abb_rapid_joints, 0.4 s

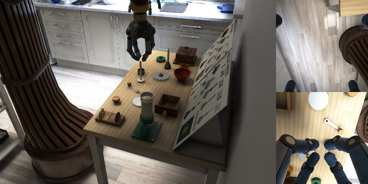R joints -44 103 103 107 81 73 -4, 666 -290 1082, 1 -1 -100, -55 83 -1, 22, tips 0 -22 177, 20 0 177, 0 20 177, -21 0 177. L joints 60 101 -93 106 -81 84 -25, 662 346 1141, 0 0 -100, 35 -94 0, 195, tips 0 110 179, 110 0 179, 0 -110 179, -110 0 179. Torso joints 406. Base. Camera 719 -1293 1576, -6 82 -57, 100 6 -3
T_ROB_R: MoveAbsJ [-44.1,103.3,103.3,107.1,81.3,73.0,-3.9], vmax, fine, tool0;
T_ROB_R: g_MoveTo 22.3;
T_ROB_R: Set_thumb [0.0,-21.7,177.2];
T_ROB_R: Set_index [20.1,-0.2,176.6];
T_ROB_R: Set_middle [0.3,20.1,176.7];
T_ROB_R: Set_ring [-20.5,-0.3,176.6];
T_ROB_L: MoveAbsJ [60.2,100.8,-93.3,105.5,-80.6,84.0,-25.3], vmax, fine, tool0;
T_ROB_L: g_MoveTo 195.4;
T_ROB_L: Set_thumb [0.0,109.7,178.8];
T_ROB_L: Set_index [109.9,0.0,178.8];
T_ROB_L: Set_middle [0.0,-109.8,178.8];
T_ROB_L: Set_ring [-109.8,0.0,178.8];
Set_torso [405.7];
Set_base [0.0,0.0,0.0];

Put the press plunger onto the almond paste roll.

T_ROB_R: MoveAbsJ [-52.3,102.2,105.5,108.5,83.4,71.2,-12.8], vmax, fine, tool0;
T_ROB_R: g_MoveTo 30.0;
T_ROB_R: Set_thumb [0.0,-25.1,179.3];
T_ROB_R: Set_index [24.6,-0.2,178.8];
T_ROB_R: Set_middle [0.3,24.6,178.9];
T_ROB_R: Set_ring [-25.0,-0.3,178.8];
T_ROB_L: MoveAbsJ [60.1,100.7,-93.5,105.5,-80.8,83.9,-25.2], vmax, fine, tool0;
Set_torso [407.7];
Set_base [0.0,0.1,0.0];
